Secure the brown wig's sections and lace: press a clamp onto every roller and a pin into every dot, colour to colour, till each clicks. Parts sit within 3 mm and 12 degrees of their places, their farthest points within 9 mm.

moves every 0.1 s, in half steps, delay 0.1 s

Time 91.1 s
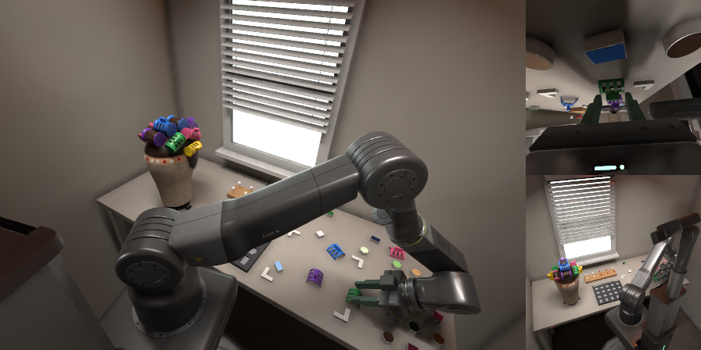C534 R573661349433564538451500413042e551552337

R497500500500500500460
R497500500
hold
R500498500500500500473
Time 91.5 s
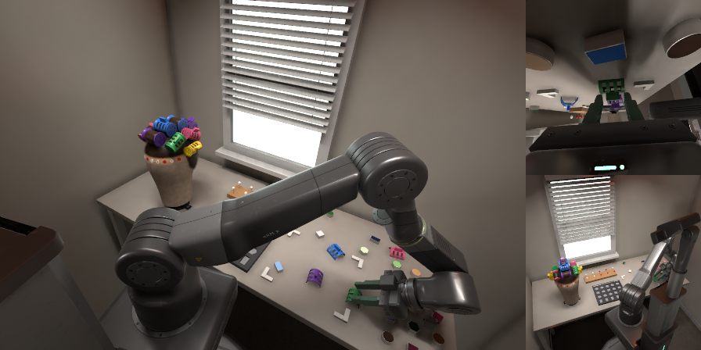C534 R573661349433564538451500413027e551552337

R497494500
R495480503497500500500
R491464511494498501500
R473448532487496500500
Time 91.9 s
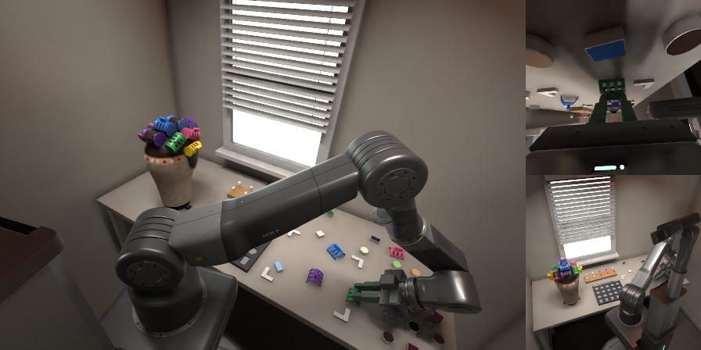C534 R573659349433564537451499413023e551551338

R456442552480494499500
R446436565476492498500
R444436568476494498500
R442436566480496496500
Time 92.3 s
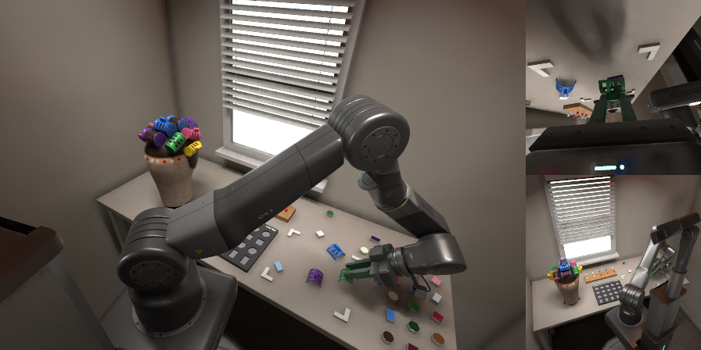C534 R565647359432569525454488412023e541538347

R442438566484496494500
R442436566488496493500
R442436569489496491500
R441438568492496491500
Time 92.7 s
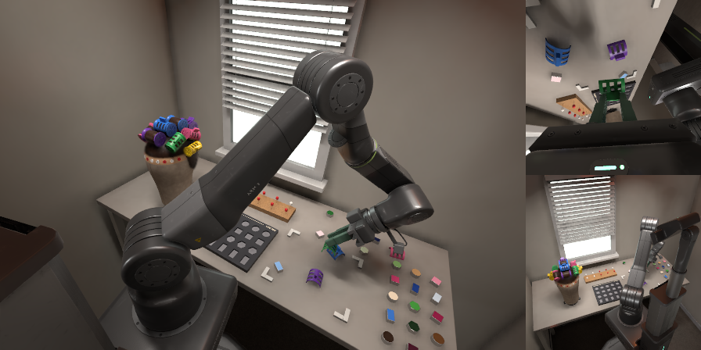C534 R553634374435575514456478413023e526523358

R441438568493496489500
R441438568496498489500
R438438568499498489500
R438440568501498490500
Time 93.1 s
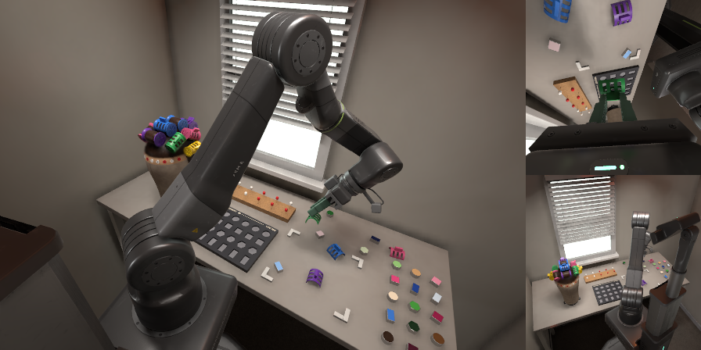C534 R541621389441580507457476413023e509512363

R438440568503498490500
R437440567505498491500
R434440567505498491500
R432442569506498492500
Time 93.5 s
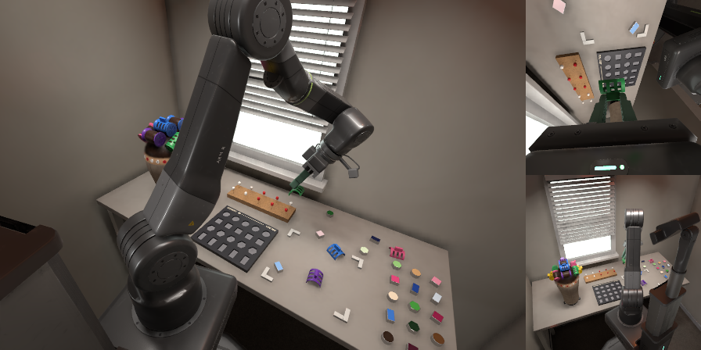C534 R528608404447585508457481412023e492503363

R431442567507500495500
R431444567508500496500
R428444568508498496500
R427446566507498498500
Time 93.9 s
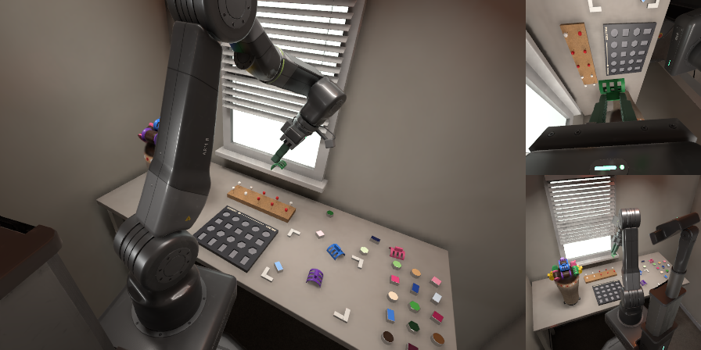C534 R513596419452587511457487411023e479499361

R424448567507500501500
R422450565506500502500
R419452563506500502500
R418454561505498504500
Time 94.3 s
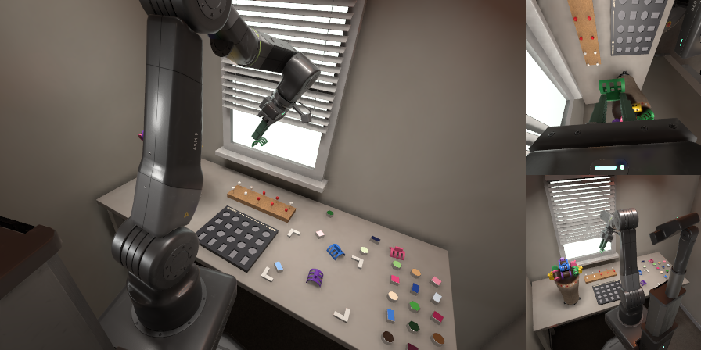C534 R497584434452587514457491410023e471496359

R416458560502498507500
R412460559499498507500
R409464557498498506500
R408468554496498507500
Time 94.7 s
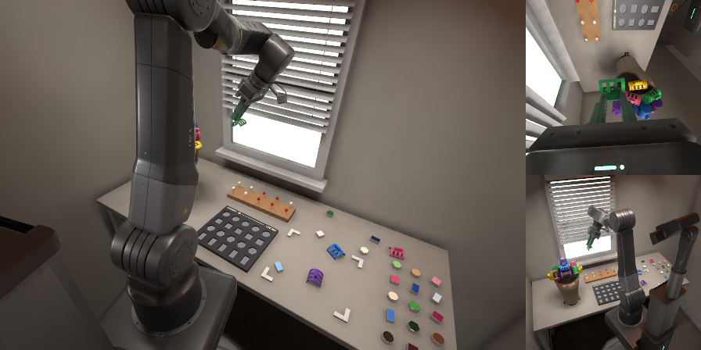C534 R479575448449585515459491409023e465496361

R407472553494500508500
R402478549491500505500
R400486545489498504500
R399492540485498503500
